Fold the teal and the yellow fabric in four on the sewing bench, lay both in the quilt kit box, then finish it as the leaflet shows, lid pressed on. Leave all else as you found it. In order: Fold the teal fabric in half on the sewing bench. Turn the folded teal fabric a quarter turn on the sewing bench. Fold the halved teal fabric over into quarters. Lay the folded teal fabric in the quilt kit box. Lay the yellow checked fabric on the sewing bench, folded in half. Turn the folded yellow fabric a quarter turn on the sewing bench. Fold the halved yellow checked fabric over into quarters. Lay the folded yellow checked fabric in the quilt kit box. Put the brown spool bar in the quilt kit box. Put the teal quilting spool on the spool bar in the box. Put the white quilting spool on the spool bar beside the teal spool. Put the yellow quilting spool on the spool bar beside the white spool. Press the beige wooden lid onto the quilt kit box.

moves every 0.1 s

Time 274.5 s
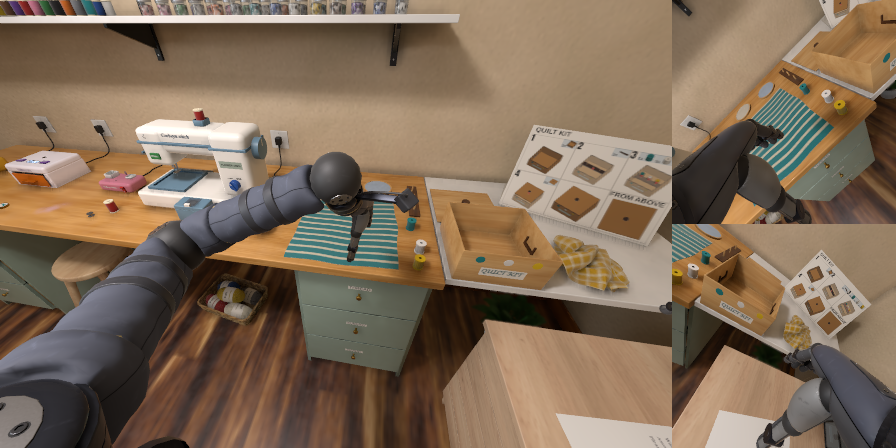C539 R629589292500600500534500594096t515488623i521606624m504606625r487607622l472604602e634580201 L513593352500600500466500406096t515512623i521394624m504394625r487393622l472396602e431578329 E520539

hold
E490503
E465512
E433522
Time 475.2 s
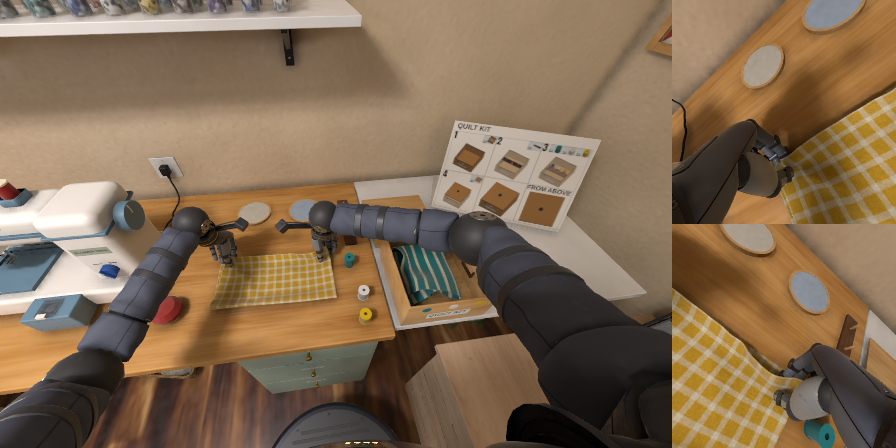C548 R489660358504595470487531594006t515538623i521559626m504559625r487560622l471562610e563587318 L422660353504595469513469406007t515462623i521441626m504439626r487439623l471439610e405613268 E492548

Rt500489501i500508500m500508500r501506500l501506500 Lt500512501i500490499m501493499r501495499l501494499
Rt500496500i500502500m500502500 Lt500504500i500497500m500499500l501496500
Rr500501500 Lt500499500i500501500
Rt500501500 Lr500499500l500499500
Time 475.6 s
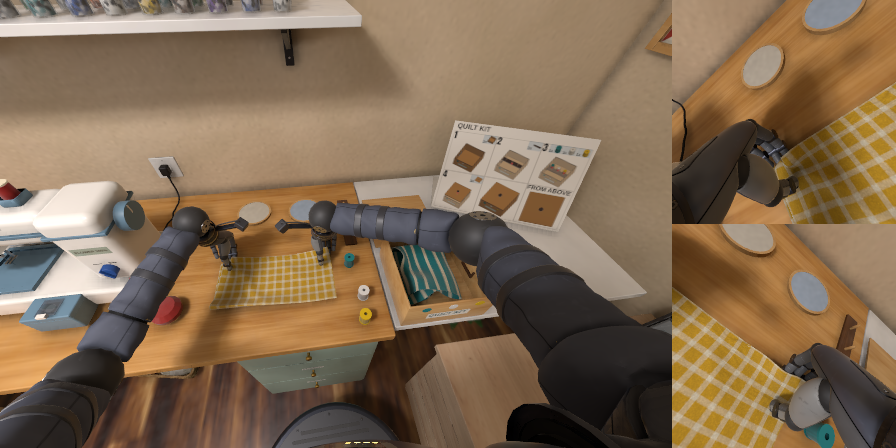C548 R489660358504595470487531594024t515528624i521566626m504566625r488566622l472568610e563586318 L422660353504595469513469406025t515473624i521433625m504433625r488434622l472433609e405613268 E492548

Lt500499500m500501500
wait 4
R500499499
hold
hold
hold
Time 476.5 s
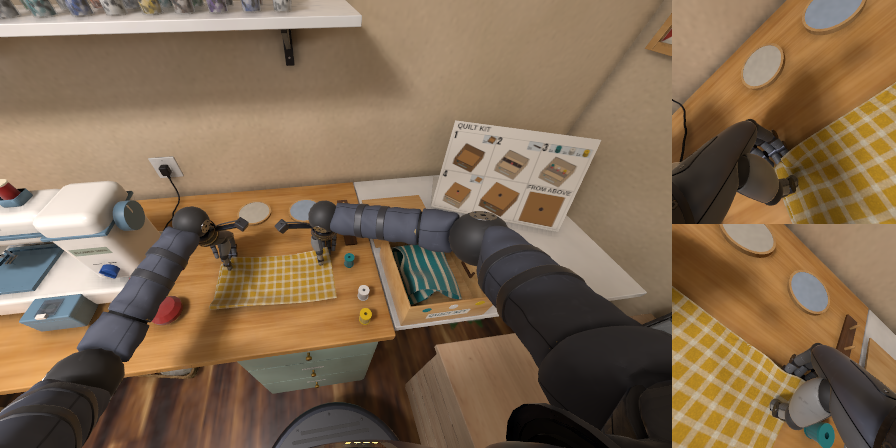C548 R489659358504595470487531594022t515529624i521566626m504565625r487566622l472568610e563586318 L422660353504595469513469406022t515472625i521434625m504434626r488434622l472432609e405613268 E492548

R499499511504500500500t500499500m500501500 L499500511505500500500t500501500l500499500
R498497522509500501500i500501500r500501500l500501500 L497497522510500501500m500499500r500499500
R498487524513500502500e501492503 L496487523513500502500
R500478518514500502500e508488504 L496477518514501502500i500499500
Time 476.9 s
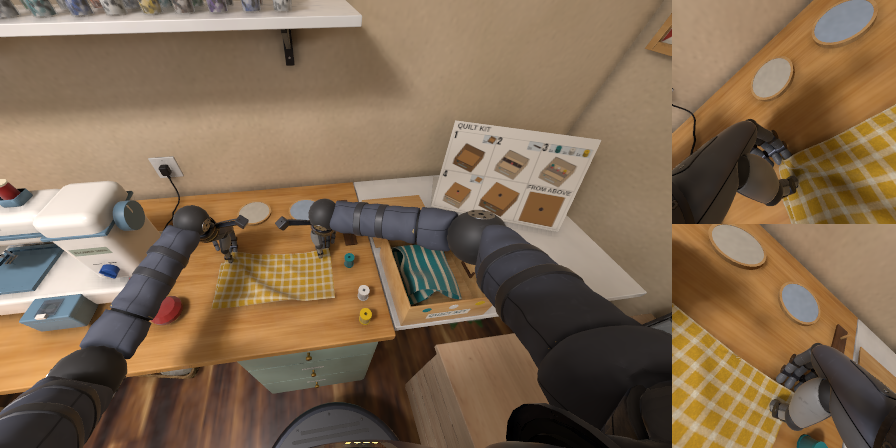C548 R488657365503598480487520597024t515528624i521566626m504566625r487567622l472569610e562585318 L421658361503598480513480403023t515473625i521434625m504434626r488433622l472432609e405613268 E492548

R500476507512500502500 L497476506512503501500
R500482496509500501500 L500481495509506501500
R500489491505500501500 L501489489505512500500
R499495489502500500500 L502495486502517499500
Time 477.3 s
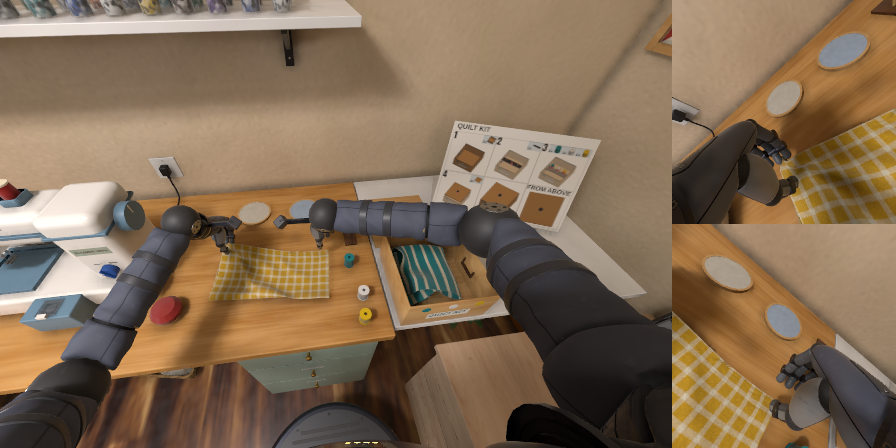C548 R488649366501600494486506599024t515528624i521567626m504566625r487567622l472569610e567582319 L420650361500600494504494400024t515473625i521433625m504433626r488433622l472432609e401613264 E492548

R499499488501500500500 L503499484501519499500
R499500486501500500500 L504500482501519499500
R499500485501500500500 L505500480501519499500
R499500484501499500500 L505500480501519499500
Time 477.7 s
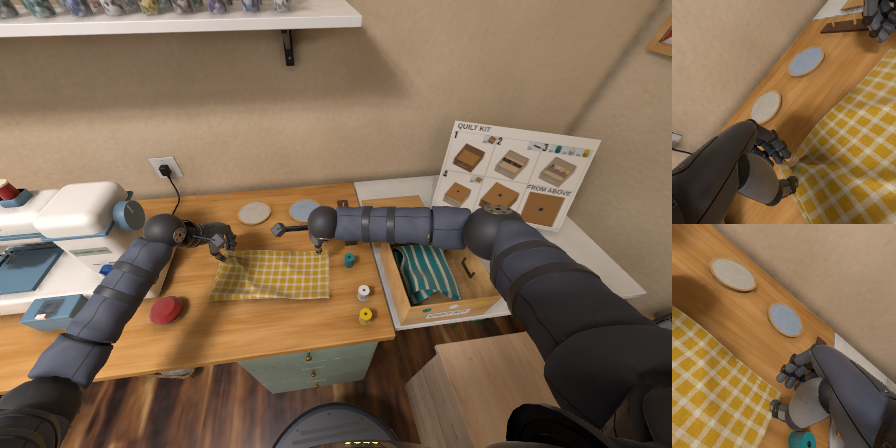C548 R487649360501600496486504599024t515528624i521567626m504566625r487567622l472569610e568583318 L422649354500600495476495403024t515473625i521433625m504433626r488433622l472432609e394611257 E492548

R499500485502499500500 L504500481501519499500
R499500485 L504501481501519499500
R498500485501500500500e501500500 L505500481502519499500
R498501484501500500500 L505500481501518499500
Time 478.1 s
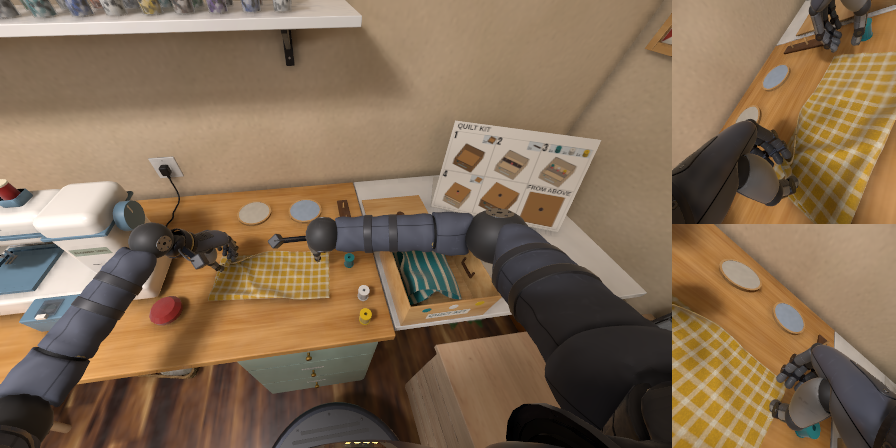C548 R487649354500600498485502599024t515528624i521567626m504566625r487567622l472569610e569584318 L424650346500600498450498413024t515473625i521433625m504433626r488433622l472432609e389610251 E492548

R499500485502500500500 L504500481501518499500
R499501485 L504501481501519499500
R499501485501500501500 L504501481501519499500
R498500485501500501500 L504500482501517499500
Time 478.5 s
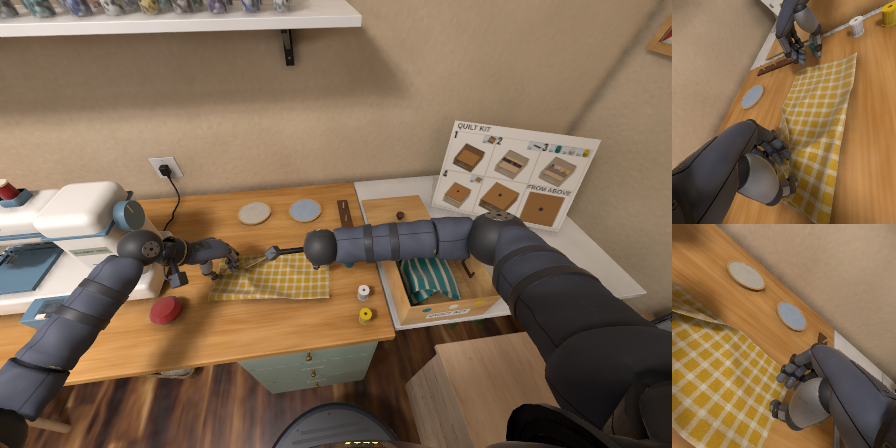C548 R486649348500600500485500599024t515528624i521567626m504566625r487567622l472569610e570586317 L426650338500600500428500430024t515473625i521433625m504433626r488433622l472432609e386607247 E492548

R500500491 L503500489501511500500
R500500497 L501500496500504500500
hold
hold
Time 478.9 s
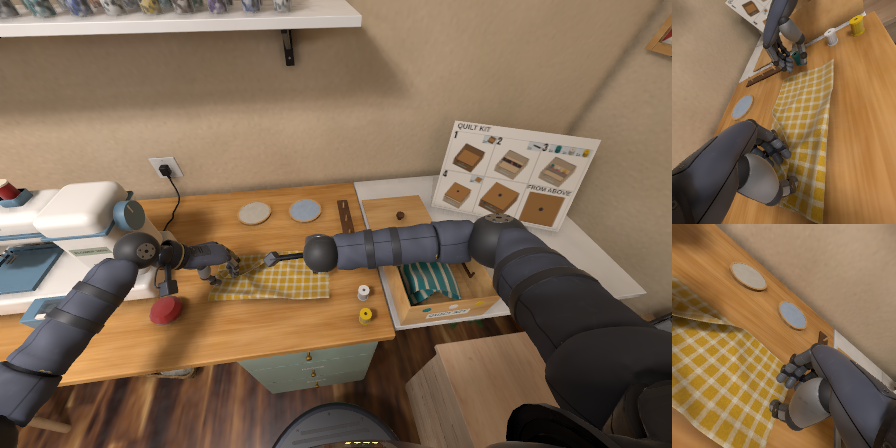C548 R486649345500600501486499599024t515528624i521567626m504566625r487567622l472569610e570587317 L426650335500600500422501438024t515473625i521433625m504433626r488433622l472432609e385607246 E492548

hold
hold
L501501497503493498500t500498500i500502500m500502500r500502500l500501500
L502502494505486497500t501494498m500502499r500506500l500505500
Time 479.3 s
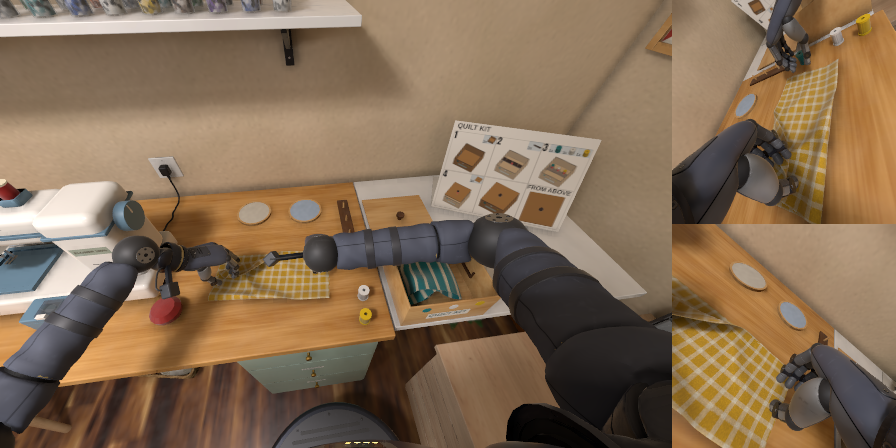C548 R486649345500600501485499599024t515528624i521567626m504566625r487567622l472569610e570587316 L427650334502600503426504432022t515472625i521434625m504434626r488434622l472432609e385607244 E492548

L503503492507483496500t500497500i500503500m500504500r500503500l500503500
L503502493507483496500t500494499m500502500r500504500l500505500
L503503494507483496500t501486496i500507498m500504499
R500500500 L503503494507482496500t500497500i500505500m500504500r500503500
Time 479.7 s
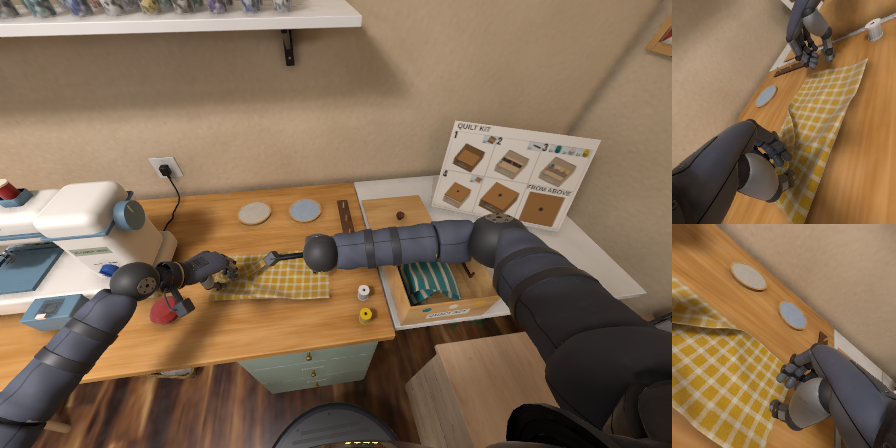C548 R486649345500600501485499599024t515528624i521567626m504566625r487567622l472569610e570587317 L428651332506599514446515417007t516461622i521439624m504438625r488439622l472438609e385610233 E492548

L504504493507482496500e515516472
L504503493507483496500t499504502i500502501m500504500r500503500l500503500e520519473
L504504495507483496500t500501500i500501499m500501499r500505500l500505500e525521474
L503505497507483496500t501490497i500506498m500503499r500505500l500505500e531523476
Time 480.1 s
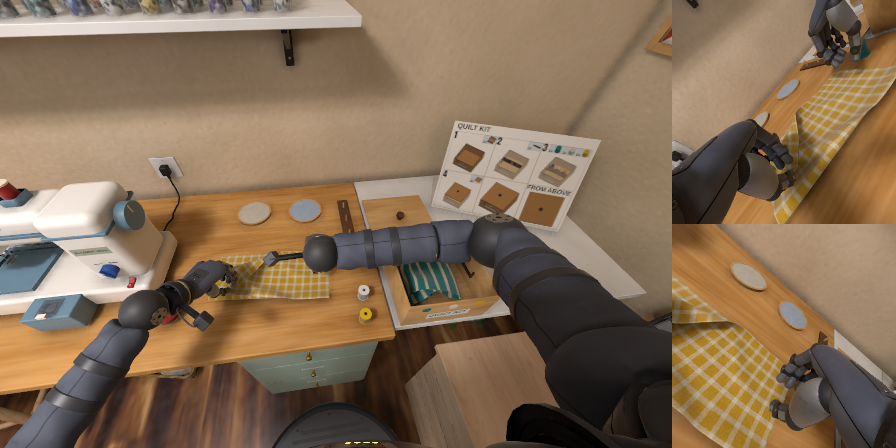C548 R486649345500600501485499599024t515528624i521567626m504566625r487567622l472569610e570587317 L430653330507596526470527408006t515464623i521442625m504442625r488443622l472442609e392617221 E492548

L502507499507483497500t500500501i501500500m500499500r500501500l501501500
L501509502507484498500t501493498i500504499m500502499r500502500l501502500
L500513508508484499500t499503502i500499501m500502501r500504500l500504500
L498515514508484500500t499499501i500502501m500503501
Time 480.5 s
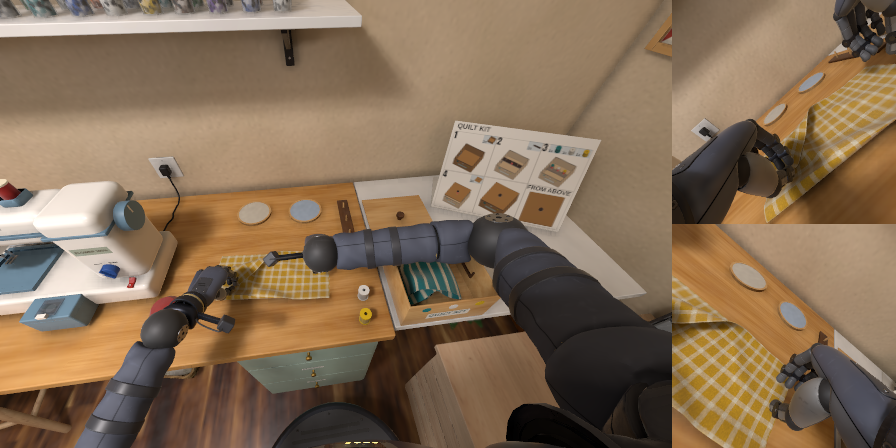C548 R486649345500600501485499599024t515528624i521567626m504566625r487567622l472569610e570587317 L430657333503593537494538408001t515460623i521444625m504444625r488447622l472445609e410627214 E492548

L496513519506487500500m500503501
L494508524504492500500t500497500i500504500m500505500
L490504530502496500500t500496500i500505500m500505500r500504500l500504500
L488503533t500496500i500505500m500505500r500505500
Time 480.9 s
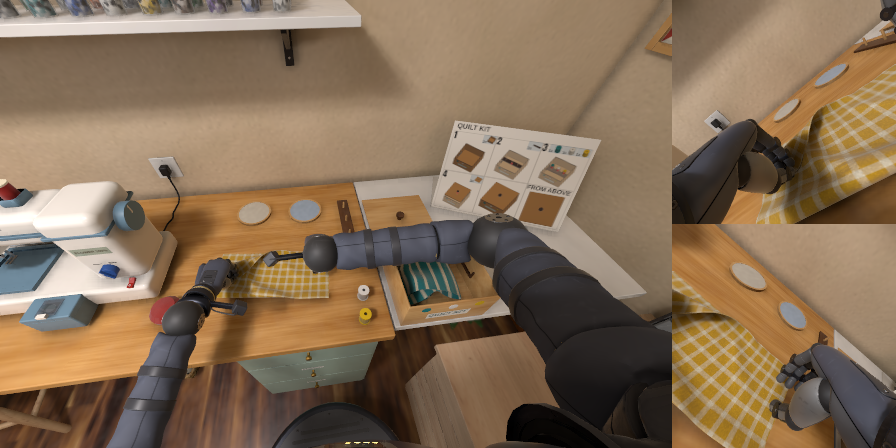C548 R486649345500600501485499599024t515528624i521567626m504566625r487567622l472569610e570587317 L426660344499591542504542409000t515459625i521447626m504449626r488450622l472449610e421633220 E492548

L488501535499500500500t500495500i500505499m500505500
L489500536498501500500t500494500i500506499
L489499537497502500500t501491497i499507498m500503499
L488499536496502500500t503478490i498514494m501506496
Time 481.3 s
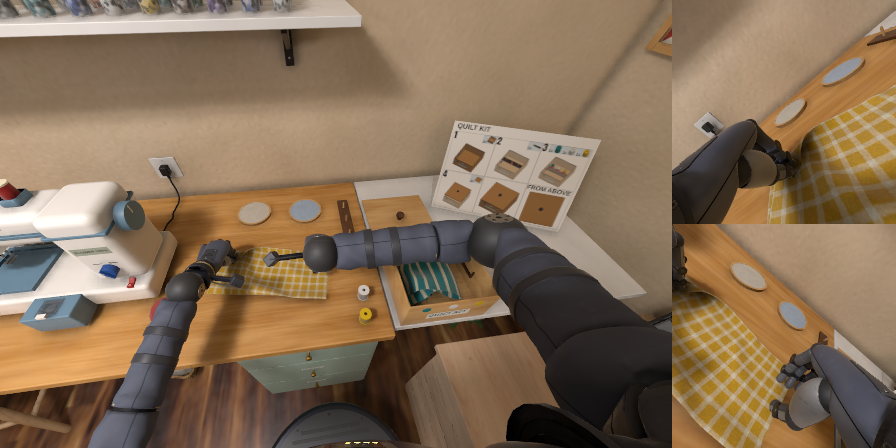C548 R486649345500600501485499599024t515528624i521567626m504566625r487567622l472569610e570587317 L421660359499592539502539408000t515458625i522449626m504452626r488453622l472451609e416631236 E492548

L487498536495502501500t504464482i497521490m501510494
L489496534495502500500t504466484m501510495
L493486525493507501500t504474488i497515493m500506496r500497500l500498500
L495477514491512501500t502493496i499504498m500500498r500495500l500496500
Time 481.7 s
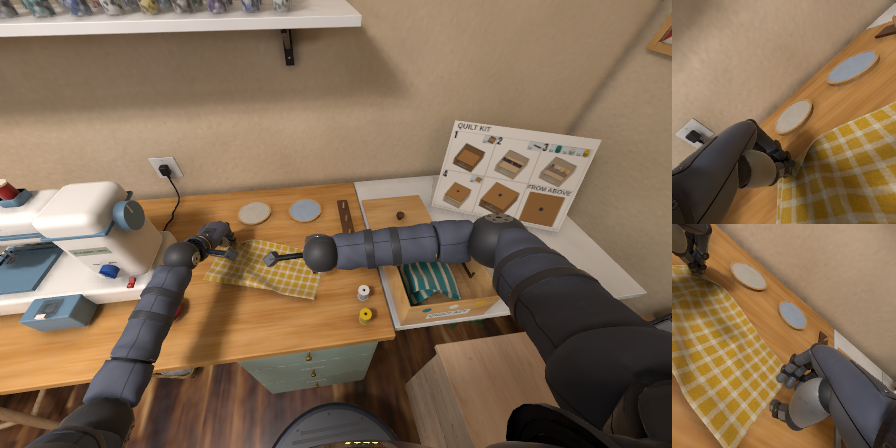C548 R486649345500600501485499599024t515528624i521567626m504566625r487567622l472569610e570587316 L417657371501595530494530405000t514453624i521448626m503452625r488452622l472450609e410624253 E492548

L496472507491514501500t502510500i500494499m500489501r500491500l500490500
L498474503492513500500t501512501i500494500m500491501l500493500
L499484502495508500500i500494500m500492500r500493500l500494500
L500494501i500497500m501497499l501497500
